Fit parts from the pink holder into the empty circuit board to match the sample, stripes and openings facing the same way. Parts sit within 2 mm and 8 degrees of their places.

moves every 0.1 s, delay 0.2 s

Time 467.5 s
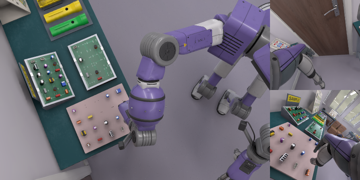C579 R494800284498600504457495590012t515528624i515566626m506543574r490540566e519721324 L578757237501600500553500585096t515512623i521394624m504394625r487393622e649744227

R504521496
R500517501
R499511501
R499506500e497508501
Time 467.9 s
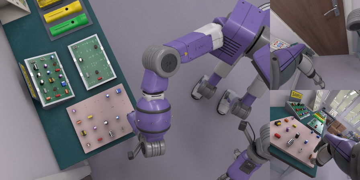C579 R500806278498600504458495590012t515528624i515566626m506544574r490540566e520726318 L578757237501600500553500585096t515512623i521394624m504394625r487393622e649745227

Re497506503
R500501500
hold
hold
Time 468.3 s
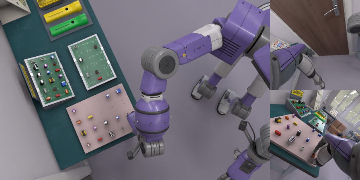C579 R500810278498600504458496590012t515528624i515566626m506544574r490540566e519729318 L578757237501600500553500585096t515512623i521394624m504394625r487393622e649744227

Rt500502501i500496500
Rt500504501i500494500
Rt500505500i500494500
Rt500506500i500494500
Rt500506500i501494500
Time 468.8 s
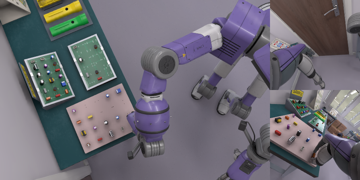C579 R500810278498600504458496590009t515529625i515563626m506544574r490540566e519729318 L578757237501600500553500585096t515512623i521394624m504394625r487393622e649744227

Rt501504499i501496499
Rt501508497i501492497m500500497r500500498
Rr500500497
Rt501510497i502490497m500500497
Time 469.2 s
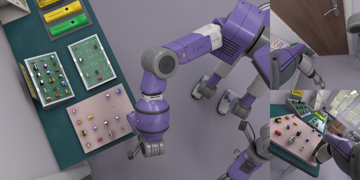C579 R500810278498600504458496590005t515532625i516560627m506544574r490540566e519729318 L578757237501600500553500585096t515512623i521394624m504394625r487393622e649744227

R500501500m500500497r500500497
hold
R500496500i501490497m500500497r500500497
R500489501
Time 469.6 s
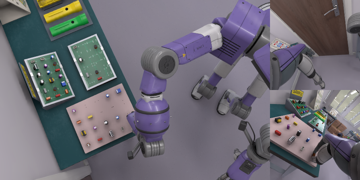C579 R500810278498600504458496590004t515533625i516559626m507544571r490541562e519729318 L578757237501600500553500585096t515512623i521394624m504394625r487393622e649744227

R499478501500499500500m500500497r500501497
R496472503500496500500
R489479510500489500500m500500497
R481490518500481500500
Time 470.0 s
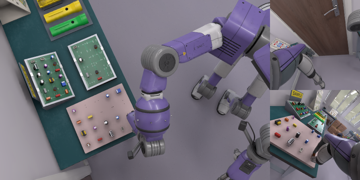C579 R500805278498600504457496590004t515533625i516559626m507544567r490541559e519726319 L578757237501600500553500585096t515512623i521394624m504394625r487393622e649744227

R475498524500476500500
R472499526500473500500e487498545
R472500527500472500500
R472500527500472500500
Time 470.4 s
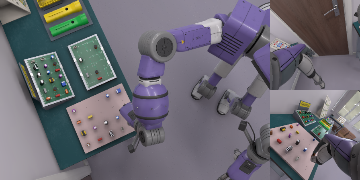C579 R493800284497600503436496577004t515533625i516559626m507544565r490542558e516721331 L578757237501600500553500585096t515512623i521394624m504394625r487393622e649744227

R472500527500472501500
R472500527500472501500
R471500528500472500500
R471500527500472500500
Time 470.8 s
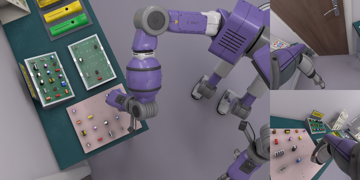C579 R481799296496600502411496545004t515533625i516559626m507544565r490542558e512723353 L578757237501600500553500585096t515512623i521394624m504394625r487393622e649745227

R472500527500472500500
R472501527500472500500
R471501527500471500500
R472502526500472501500
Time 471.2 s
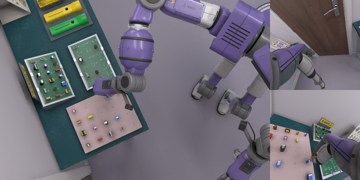C579 R469799307496600500400496505004t515533625i516559626m507544565r490542558e513734378 L578757237501600500553500585096t515512623i521394624m504394625r487393622e649745227

R477504522500477501500e515543521
R484506517500484501500
R491511510500490500500
R497514503500496500500
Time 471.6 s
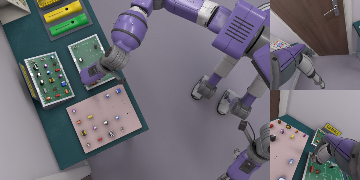C579 R458800318496600498406496467004t515533625i516559626m507544565r490542558e520757393 L578757238501600500553500585096t515512623i521394624m504394625r487393622e649745227

R500513500
R500508500
hold
R500502500
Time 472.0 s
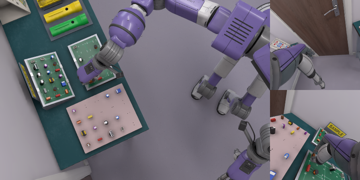C579 R455805320496600498409496459004t515533625i516559626m507544565r490542558e521760394 L578757237501600500553500585096t515512623i521394624m504394625r487393622e649745227

hold
hold
hold
R499500500
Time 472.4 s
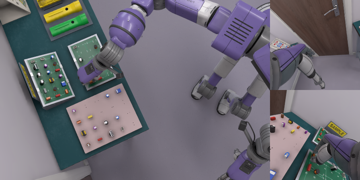C579 R455806320496600498409496459004t515533625i516559626m507544565r490542558e521760394 L578757237501600500553500585096t515512623i521394624m504394625r487393622e649745227

R498501500
R498502500
R499502500
hold
R499501499
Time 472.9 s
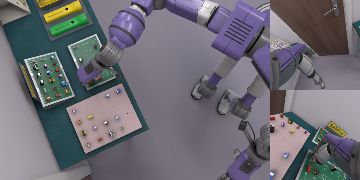C579 R455806320496600498409496459004t515533625i516559626m507544565r490542558e521760394 L578757237501600500553500585096t515512623i521394624m504394625r487393622e649745227

R500500500
R501500501
R501501500
R500503500
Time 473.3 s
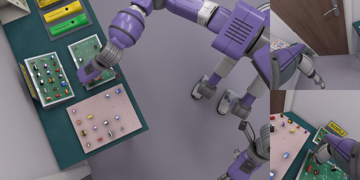C579 R455807320496600498409496459004t515532625i516559626m507544565r490542558e521760394 L578757237501600500553500585096t515512623i521394624m504394625r487393622e649745227

hold
hold
hold
hold
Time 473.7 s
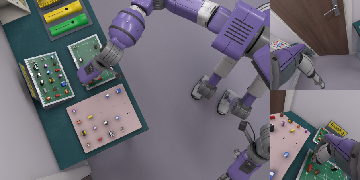C579 R455807320496600498409496459004t515533625i516559626m507544565r490542558e521760394 L578757237501600500553500585096t515512623i521394624m504394625r487393622e649745227

hold
R500501500t501505499i501495499
Rt501500500i500499500
Rt500499500i500501500
Rt500498500i500502500
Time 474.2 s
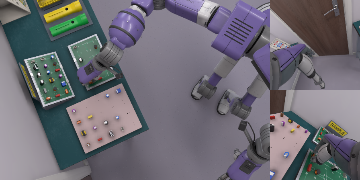C579 R455808320496600498409496459004t515532625i516559626m507544565r490542558e521760394 L578757237501600500553500585096t515512623i521394624m504394625r487393622e649745227

Rt500498500
Rt500497500i500503500
R500496499t500497499i499505499m500499503r500499503
R500491499t500499499i499504499m500499505r500499505
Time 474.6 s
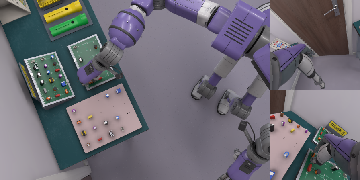C579 R455808320496600498409496459008t515530625i516561626m507544565r490542558e521760394 L578757237501600500553500585096t515512623i521394624m504394625r487393622e649745227

R501484497m500500504r500499506
R504482492m500500502r500500505
R511485475m500500502
R518493458
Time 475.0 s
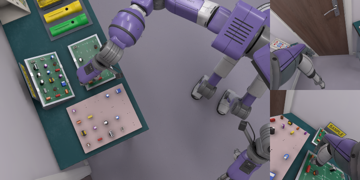C579 R455803319496600498409496459011t515528624i515566625m507543569r490540563e521760394 L578757237501600500553500585096t515512623i521394624m504394625r487393622e649745227

R523497445m500500502
R526499441500499500500i500499500m499500502e484433446
R528500437m499500502e489450438
R529502436m500500502
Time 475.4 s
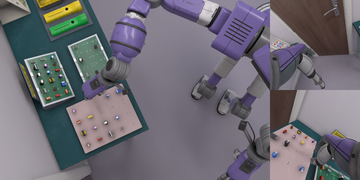C579 R463800301496600499409495459011t515528624i515566625m507543571r490541565e515740384 L578757237501600500553500585096t515512623i521394624m504394625r487393622e649745227

R527502438m500500502
R524503445499499500500m500501502
R517505462
R509506481r500500501
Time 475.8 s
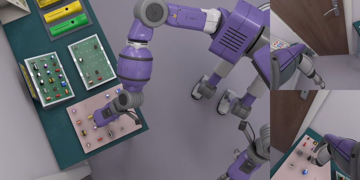C579 R474801275496600498409496458011t515528624i515565625m506543573r490541565e512724357 L578757237501600500553500585096t515512623i521394624m504394625r487393622e649744227

R503503493
hold
hold
hold
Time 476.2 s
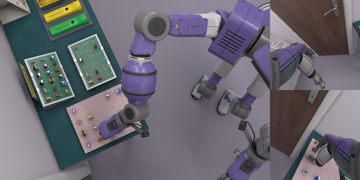C579 R478803267496600498410495458011t515528624i515565625m506544574r490541566e513722346 L578757237501600500553500585096t515512623i521394624m504394625r487393622e649745227

hold
hold
R499500501
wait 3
R500506500t500499501i500501500
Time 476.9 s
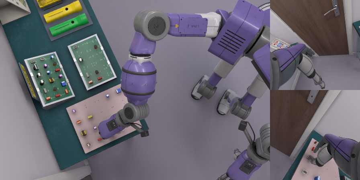C579 R477803267496600498410495458011t515528624i515565625m506544574r490541566e512722346 L578757237501600500553500585096t515512623i521394624m504394625r487393622e649745227

R500512500
R500514500
R500512500
R500508500
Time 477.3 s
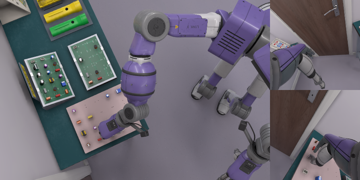C579 R477806267496600498410495458013t515527625i515566625m506544574r490541566e512724345 L578757237501600500553500585096t515512623i521394624m504394625r487393622e649745227

R500504500
R500501500
hold
hold
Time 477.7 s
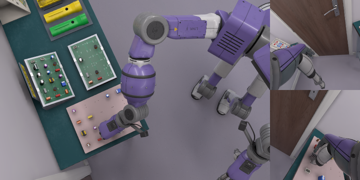C579 R477809267496600498410495458013t515527625i515566625m506544574r490541566e512725344 L578757237501600500553500585096t515512623i521394624m504394625r487393622e649745227

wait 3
R501501500
hold
R500500500
hold
Rt500504500i500497500
Rt500507500i500495500
hold
